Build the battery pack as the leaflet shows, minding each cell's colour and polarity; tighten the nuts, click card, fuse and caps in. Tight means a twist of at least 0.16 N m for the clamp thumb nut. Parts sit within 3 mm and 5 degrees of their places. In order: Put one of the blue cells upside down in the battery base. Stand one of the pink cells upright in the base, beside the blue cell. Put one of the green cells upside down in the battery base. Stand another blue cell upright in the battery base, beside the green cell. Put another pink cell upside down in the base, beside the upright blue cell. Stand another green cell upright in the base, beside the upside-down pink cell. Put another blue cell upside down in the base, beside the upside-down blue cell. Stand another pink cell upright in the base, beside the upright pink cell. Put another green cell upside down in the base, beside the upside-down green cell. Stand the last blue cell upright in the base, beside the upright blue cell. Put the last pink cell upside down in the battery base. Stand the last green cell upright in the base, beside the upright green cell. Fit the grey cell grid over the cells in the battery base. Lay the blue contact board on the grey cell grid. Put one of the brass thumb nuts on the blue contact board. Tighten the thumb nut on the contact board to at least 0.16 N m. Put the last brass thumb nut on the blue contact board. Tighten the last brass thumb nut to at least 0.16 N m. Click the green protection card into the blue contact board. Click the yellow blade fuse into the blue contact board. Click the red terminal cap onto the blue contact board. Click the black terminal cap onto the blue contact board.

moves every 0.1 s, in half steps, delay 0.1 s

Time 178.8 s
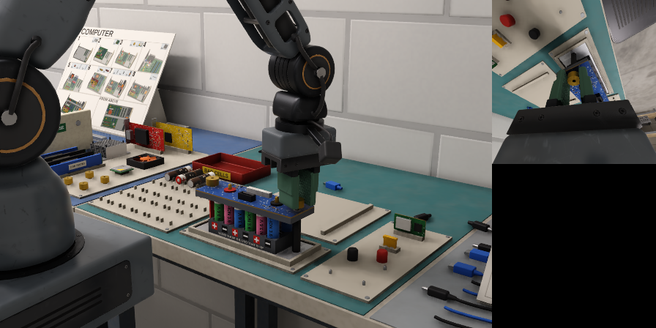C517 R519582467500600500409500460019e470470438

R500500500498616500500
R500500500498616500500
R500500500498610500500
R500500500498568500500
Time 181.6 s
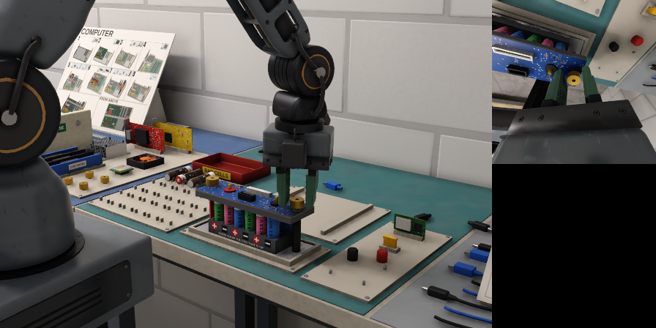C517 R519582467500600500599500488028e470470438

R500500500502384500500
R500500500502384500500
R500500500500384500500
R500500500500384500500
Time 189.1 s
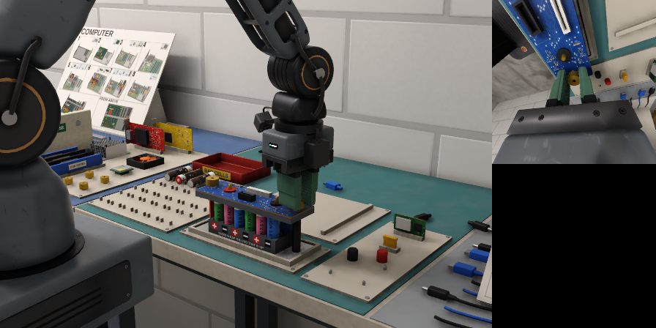C517 R518582467500600500583500555019e470470438

R500500500498616500500
R500500500498616500500
R500500500500616500500
R500500500500618500500
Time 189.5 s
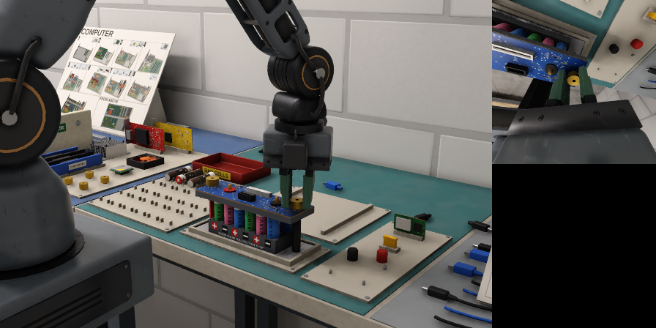C517 R519582468500600500596500471019e470470438

R500500500498618500500
R500500500498616500500
R500500500498616500500
R500500500498616500500
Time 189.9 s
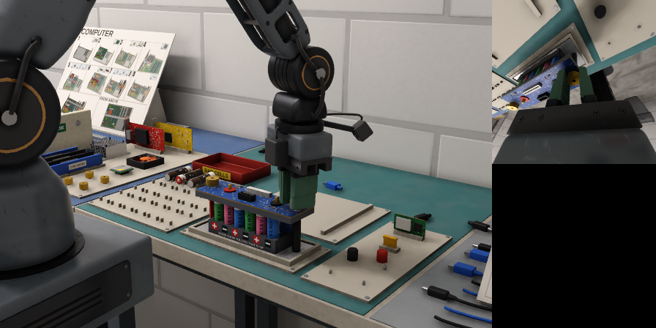C517 R519582467500600500538500407019e470470438

R500500500498616500500
R500500500498616500500
R500500500498618500500
R500500500498618500500
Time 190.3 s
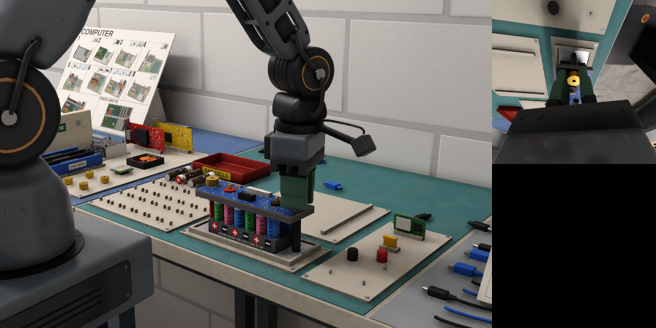C517 R519582467500600501452501412019e470470438

R500500500498616500500
R500500500498616502500
R500500500498616502500
R500500500498616500500
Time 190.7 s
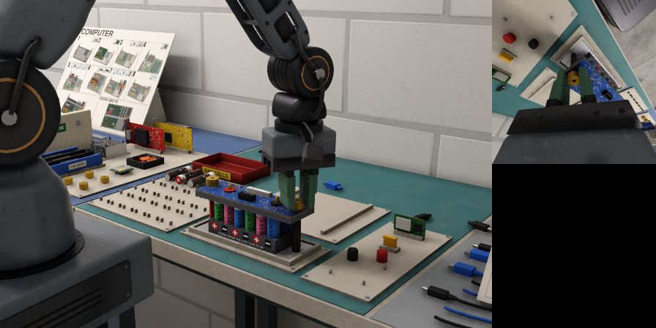C517 R519582467500600500402500482019e470470438

R500500500498618500500
R500500500498610500500
R500500500500568500500
hold
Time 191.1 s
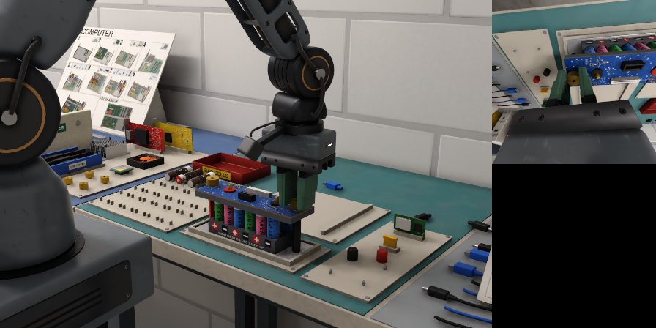C517 R518582467500600500422500563019e470470438

hold
R500500500500500500500
hold
R500500500500500500510
R500500500500496500509
R500500500500486500500
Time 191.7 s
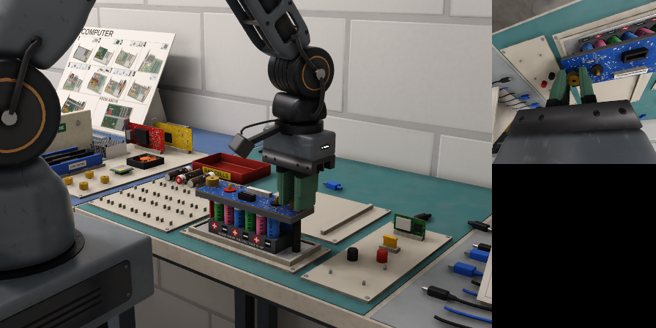C517 R518582467500600500429500570019e470470438

R500500500500448500500
R500500500500406500500
R500500500500388500500
R500500500502384500500
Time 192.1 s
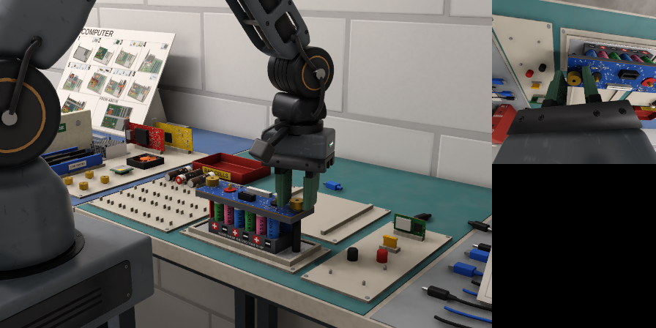C517 R518582467500600500404500528028e470470438

R500500500502384500500
R500498500500384500500
R500498500500384500500
R500500500502384502500
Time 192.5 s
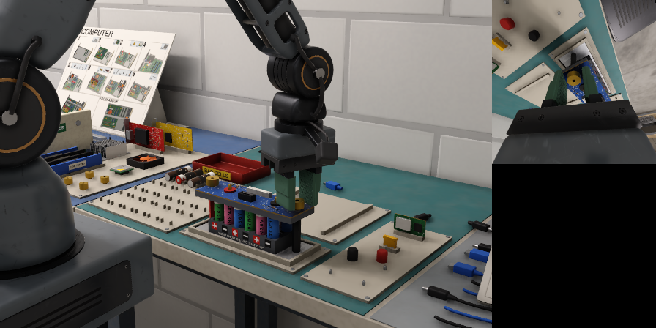C517 R518582467500600500417500443028e470470438

R500500500502384502500
R502500500500384500500
R502500500500384500500
R500500500502384500500
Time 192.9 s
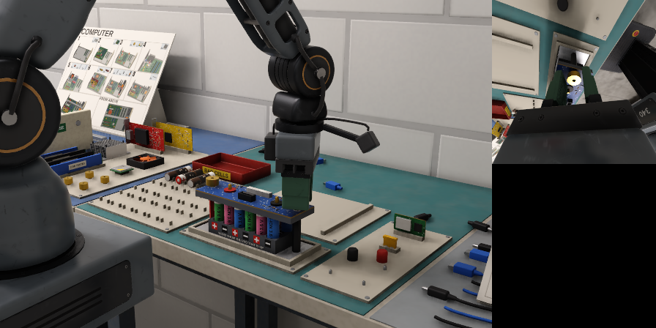C517 R519582467500600500491500400028e470470438

R500500500502384500500
R500500500500384500500
R500500500500384500500
R500500500502384500500
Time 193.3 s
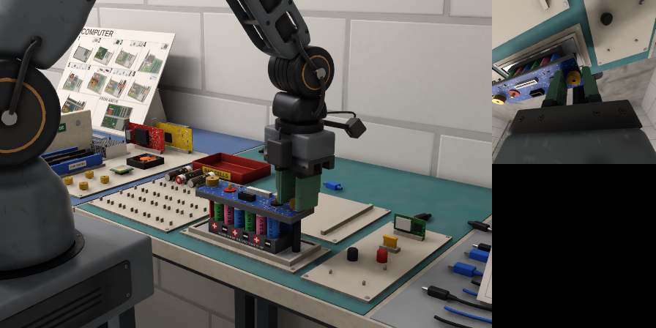C517 R519582467500600500571500430028e470470438

R500500500502384500500
R500500500500384500500
R500500500500384500500
R498500500500384500500
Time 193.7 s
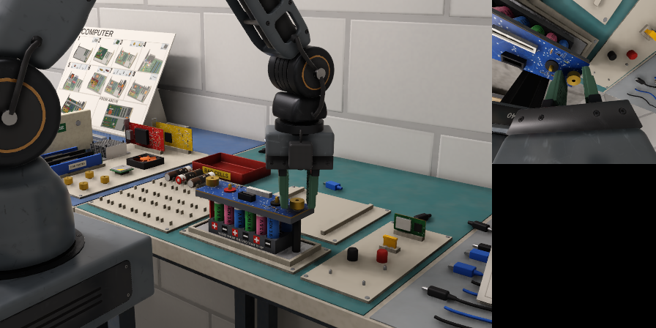C517 R519582467500600500599500511028e470470438

R498500500500384500500
R500500500502384500500
R500500500502384502500
R500500500500386500472
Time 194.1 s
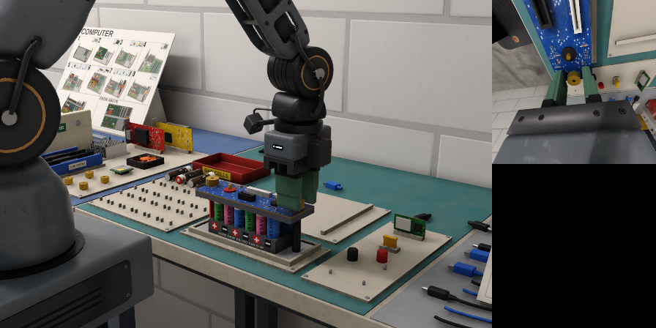C517 R518582467500600500555500583028e470470438

R500500500500384500500
R500500500502400500500
R500500500500482500500
R500500500500570500500
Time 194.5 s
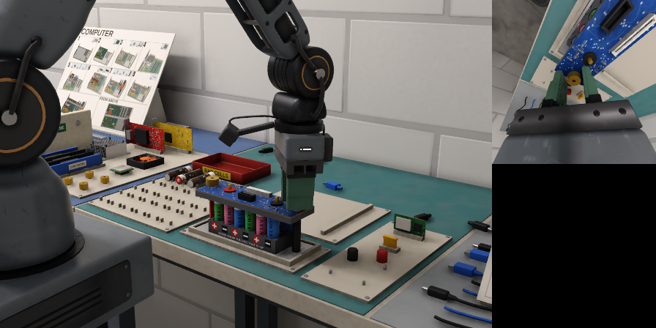C517 R518582467500600500485500599025e470470438

R500500500500608500500
R500500500498616500500
R500500500498618500500
R500500500498618500500
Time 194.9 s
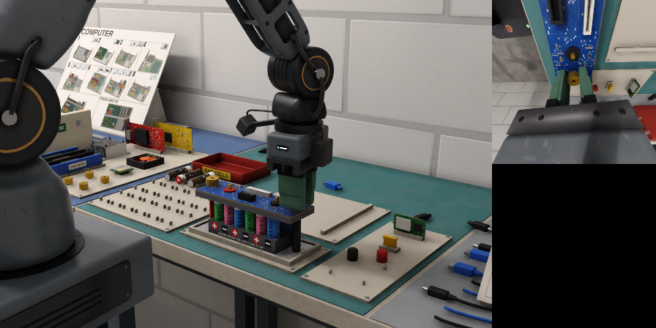C517 R518582468500600500561500580019e470470438

R500500500498616500500
R500500500498616500500
R500500500498616500500
R500500500498616500500
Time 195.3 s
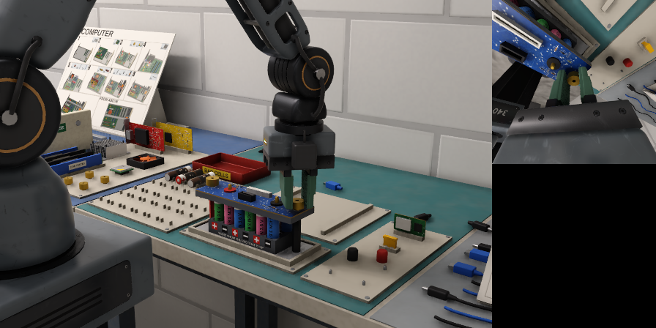C517 R518582468500600500600500503019e470470438

R500500500498618500500
R500500500498618500500
R500500500498616500500
R500500500498616500500
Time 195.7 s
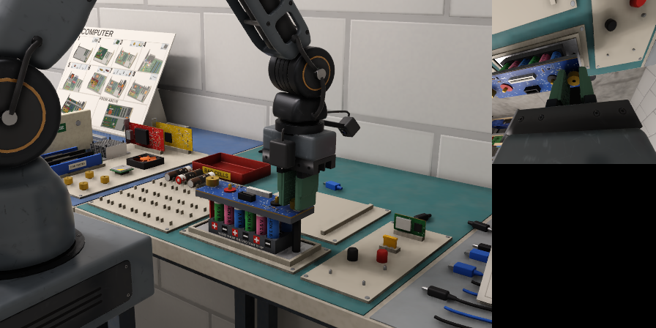C517 R519582468500600500566500425019e470470438

R500500500498616500500
R500500500498616498500
R500500500498618498500
R500500500498616500500
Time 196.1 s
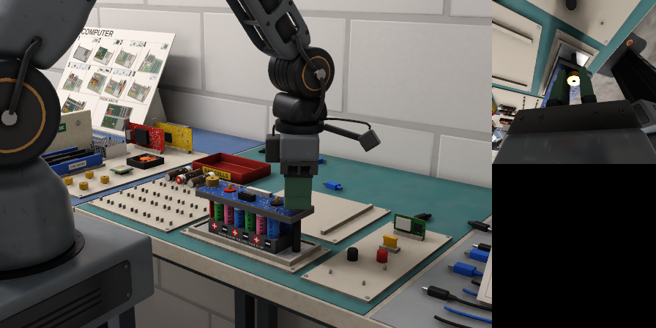C517 R519583467500600500483500401019e470470438

R500500500498616500500
R500500500498618500500
R500500500498616500500
R500500500498616500500
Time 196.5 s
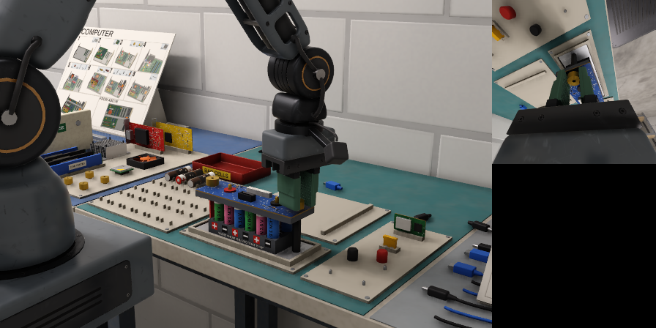C517 R519583467500600500413500451019e470470438

R500500500498616500500
R500500500500616500500
R500500500500618500500
R500500500498610500500
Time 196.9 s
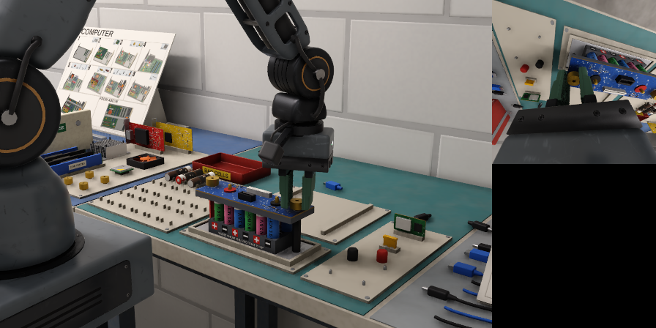C517 R518583467500600500407500536019e470470438

R500500500498568500500
hold
R500500500500504500500
hold
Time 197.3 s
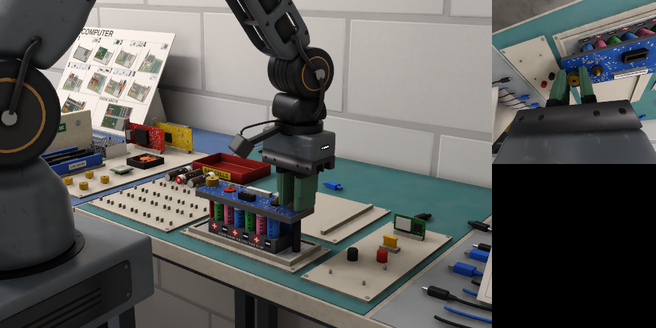C517 R518583467500600500429500571019e470470438

hold
R500500500500496500510
R500500500500486500509
R500500500500450500500
R500500500500412500500
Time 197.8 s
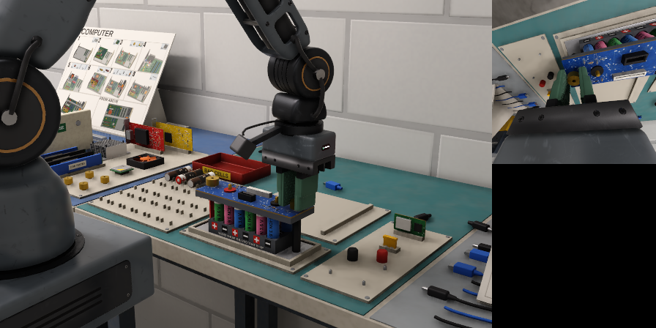C517 R518583467500600500423500564020e470470438

R500500500500394500500
R500500500502392500500
R500500500502392500500
R500500500500392500500
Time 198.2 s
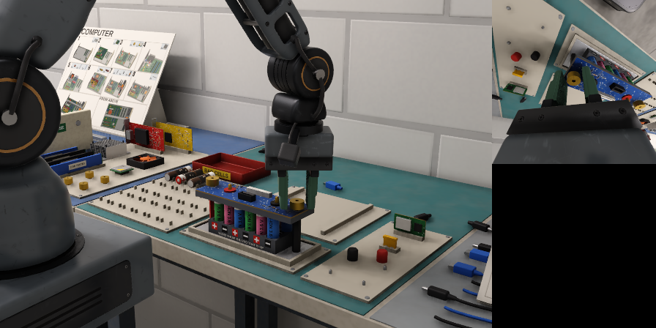C517 R518583467500600500400500490028e470470438

R500500500500392500500
R502500500500392502500
R502500500500392502500
R500500500502392500500
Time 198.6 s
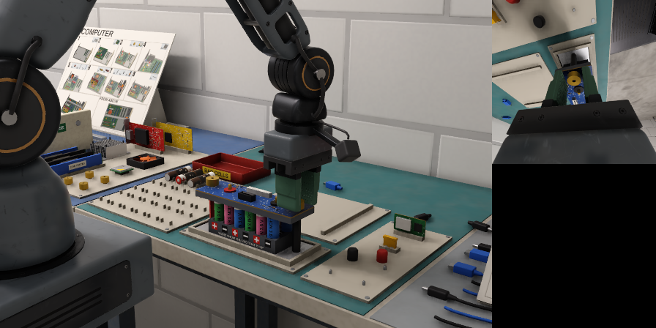C517 R519583467500600500439500420028e470470438

R500498500502392500500
R500498500502392500500
R500500500500390500500
R500500500500390500500
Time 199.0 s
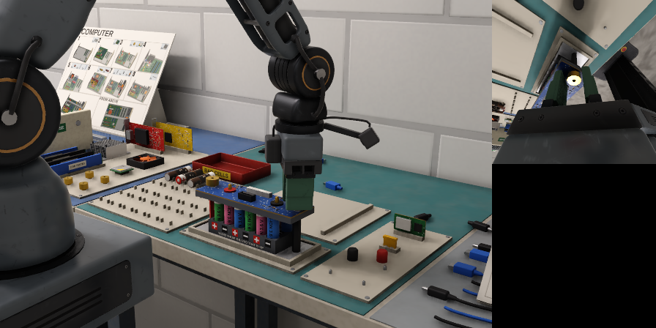C517 R519582467500600500517500401028e470470438

R500500500500392500500
R500500500502392500500
R500500500502392502500
R500500500500392500500
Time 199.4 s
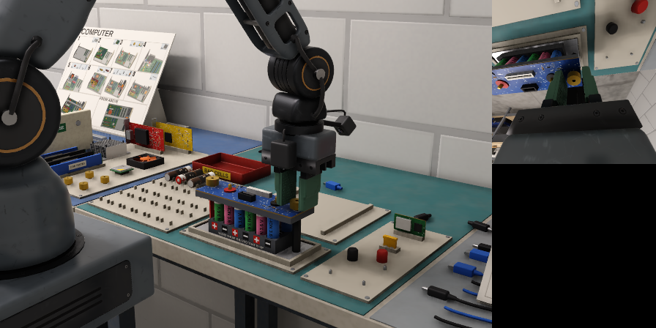C517 R519582467500600500584500446028e470470438

R500500500500392500500
R498500500500392500500
R500500500502392500500
R500500502502392500472
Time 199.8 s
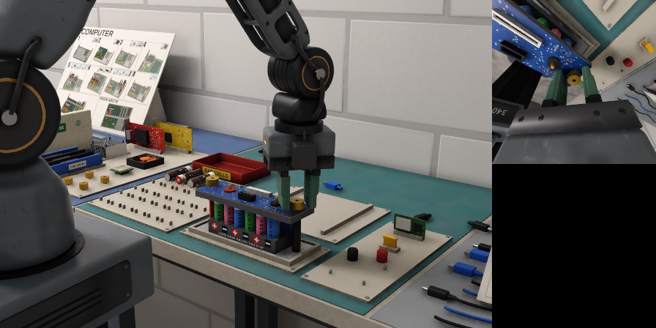C517 R518583467500600500597500525028e470470438

R500500500500392500500
R500500500500406500500
R500500500500486500500
R500500500500570500500
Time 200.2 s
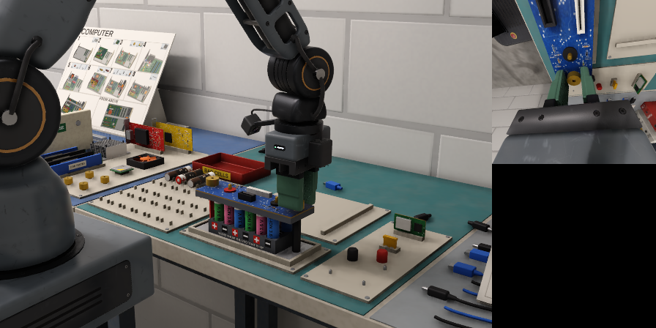C517 R518582468500600500559500581020e470470438

R500500500500608500500
R500500500498616500500
R500500500498616500500
R500500500498614500500
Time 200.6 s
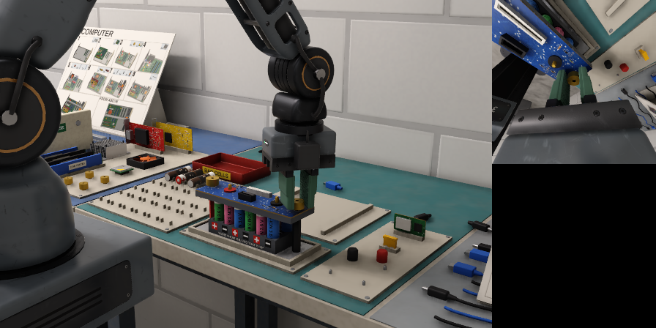C517 R518583468500600500599500514019e470470438

R500500500498616500500
R500500500498616500500
R500500500498616500500
R500500500498616500500
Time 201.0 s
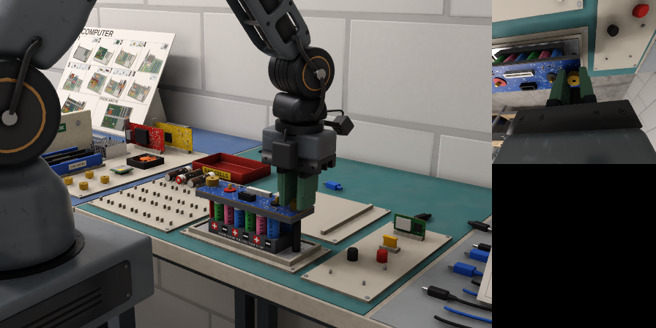C517 R519583468500600500574500433019e470470438

R500500500498614500500
R500500500498614500500
R500500500498616500500
R500500500498616500500
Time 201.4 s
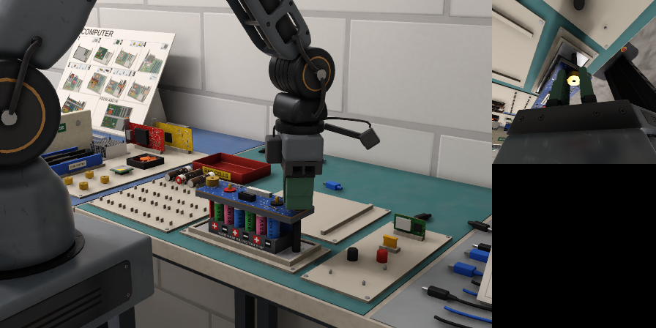C517 R519583467500600501496501400019e470470438

R500500500498616500500
R500500500498616500500
R500500500498616500500
R500500500498608500500
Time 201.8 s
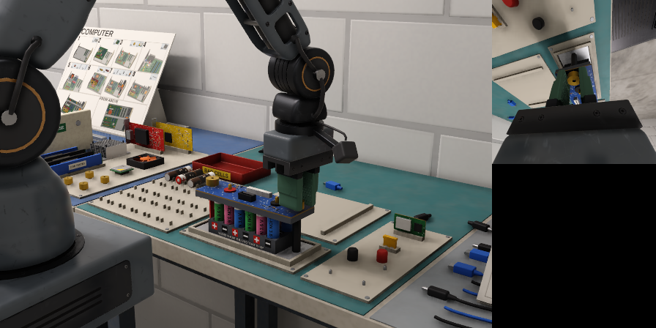C517 R519583467500600501421501439019e470470438

R500500500498568500500
R500500500500526500500
hold
hold
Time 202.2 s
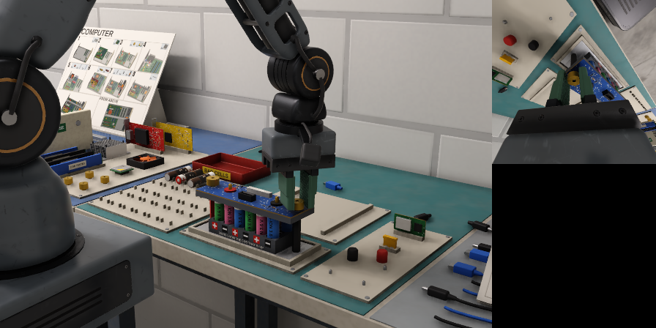C517 R519583467500600500404501474019e470470438

R500502500500504502510
R500502500500504502509
hold
hold
R500502500500502500500
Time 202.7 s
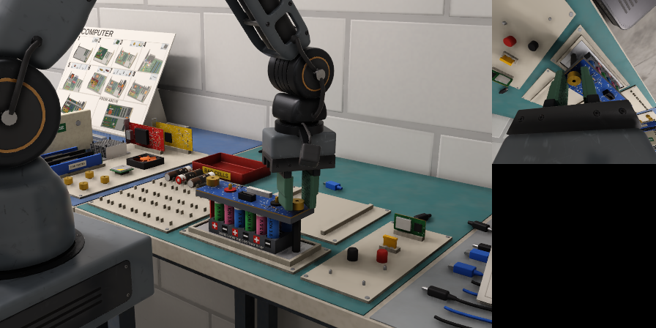C517 R518583467500600500403500475028e470470438

hold
hold
hold
R500468500
R508440503500498500500
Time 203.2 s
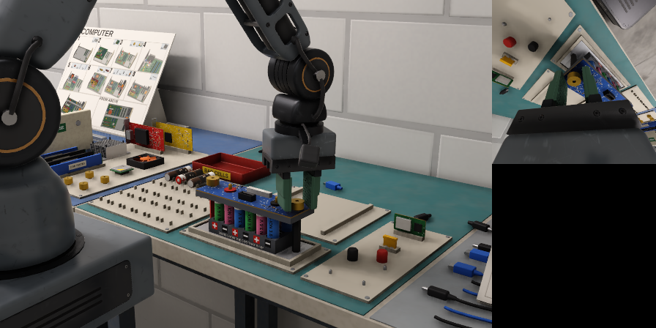C517 R518582467500600500403500476028e470470438

R538440516500488500500
R574458532500476500488
R601486542500468500500
R611510544500462500500
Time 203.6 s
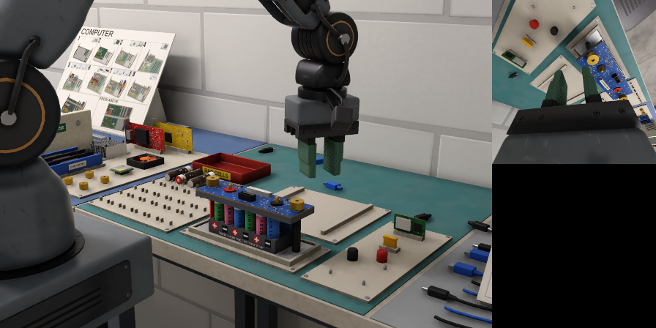C517 R530571472500600500407500464028e470469437

R615526542500458500500
R616534537500456500500
R609550529502456500500
R596566523502458500500
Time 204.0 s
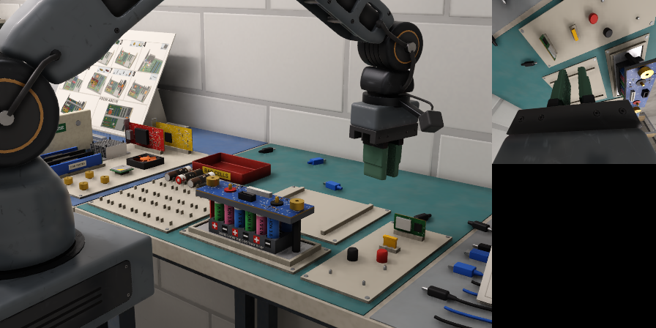C517 R555576481500600500423499436016e486486444

R563576512500470498500
R528572504500486498500
R508542501
R502514500500498498500
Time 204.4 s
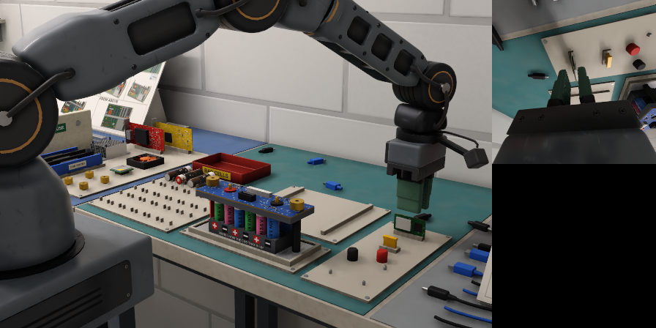C517 R566591483499600500436499424016e497506448

R500502500
hold
R500502502
R498514500
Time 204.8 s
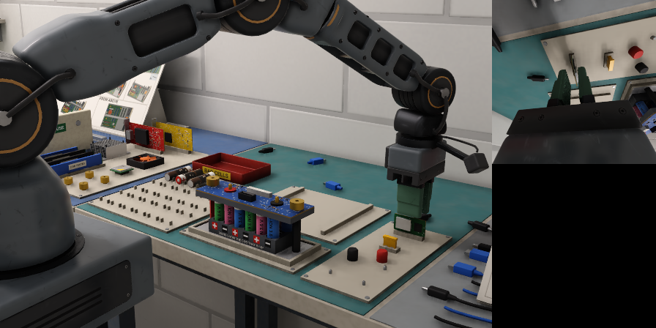C517 R566592483500600500436500423016e497507448

R496526499
R496528499
R496522499
R496512499
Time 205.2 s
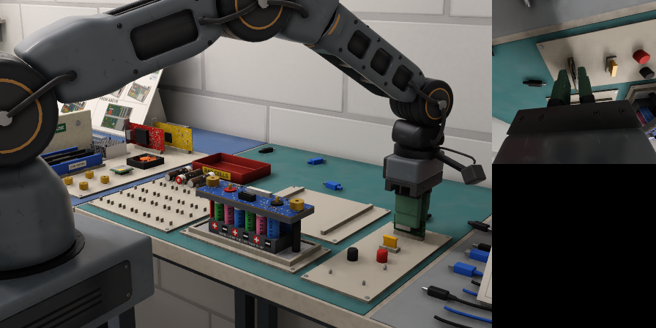C517 R566597483500600500436500423016e498509449

R498504500500502500484
hold
R502500502
hold
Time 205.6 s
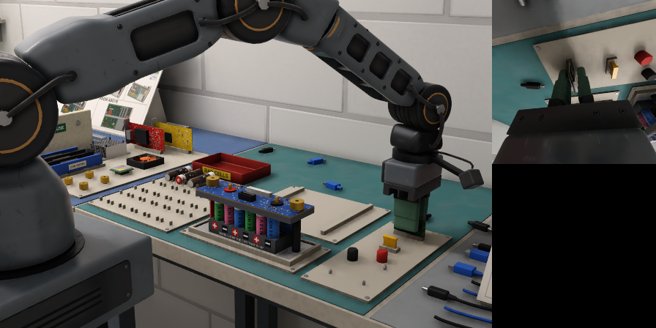C517 R565598483500600500435500424010e498509449

R500500500
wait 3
R500500500500500500500
hold
hold
R496462501
